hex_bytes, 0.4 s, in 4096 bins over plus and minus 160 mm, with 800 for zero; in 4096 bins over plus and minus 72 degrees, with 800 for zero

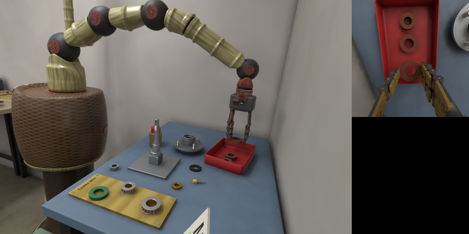R 278 300 779, 0 100 0, -85 0 53, 49. Base. Camera 378, 2 28 96, 100 -6 0

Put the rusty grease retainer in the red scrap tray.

7F47E9814800800800B36800800800
